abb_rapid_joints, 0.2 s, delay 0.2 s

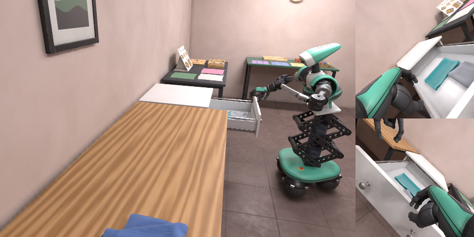R joints 68 54 -64 140 26 -80 64, 476 -80 804, 21 5 -98, 95 24 22, 13, tips 15 33 124, 24 60 126, 6 61 125, -10 40 66, -22 39 59. L joints 85 71 -65 128 48 -53 47, 570 172 880, 32 -10 -94, -89 30 -34, 46, tips 15 -16 125, 24 -77 125, 6 -78 125, -10 -40 66, -21 -39 60. Torso joints 123. Base. Camera 824 2297 1540, 16 -91 -39, -98 -19 3
T_ROB_R: MoveAbsJ [68.3,54.1,-64.2,140.5,26.1,-79.7,64.3], vmax, fine, tool0;
T_ROB_R: g_MoveTo 13.0;
T_ROB_R: Set_thumb [14.9,32.7,124.3];
T_ROB_R: Set_index [24.1,60.4,125.7];
T_ROB_R: Set_middle [6.0,61.1,125.2];
T_ROB_R: Set_ring [-9.7,40.4,66.2];
T_ROB_R: Set_little [-21.7,39.0,59.4];
T_ROB_L: MoveAbsJ [84.8,71.1,-65.3,128.1,47.8,-53.4,47.5], vmax, fine, tool0;
T_ROB_L: g_MoveTo 46.5;
T_ROB_L: Set_thumb [15.2,-15.9,124.6];
T_ROB_L: Set_index [23.5,-77.0,125.4];
T_ROB_L: Set_middle [6.2,-77.7,125.5];
T_ROB_L: Set_ring [-9.6,-39.9,66.1];
T_ROB_L: Set_little [-20.9,-39.4,59.8];
Set_torso [123.1];
Set_base [0.0,0.0,0.0];

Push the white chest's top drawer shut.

T_ROB_R: MoveAbsJ [60.8,54.4,-70.0,141.7,5.6,-75.3,71.0], vmax, fine, tool0;
T_ROB_R: g_MoveTo 12.6;
T_ROB_R: Set_thumb [15.1,33.0,124.8];
T_ROB_R: Set_index [24.1,60.3,125.7];
T_ROB_R: Set_middle [6.8,61.1,125.8];
T_ROB_R: Set_ring [-9.7,40.4,66.3];
T_ROB_R: Set_little [-21.6,39.0,59.4];
T_ROB_L: g_MoveTo 46.8;
T_ROB_L: Set_thumb [15.3,-15.4,124.5];
T_ROB_L: Set_index [23.6,-76.8,125.3];
T_ROB_L: Set_middle [6.1,-77.6,125.3];
T_ROB_L: Set_ring [-9.7,-39.8,65.9];
T_ROB_L: Set_little [-21.2,-39.5,59.5];
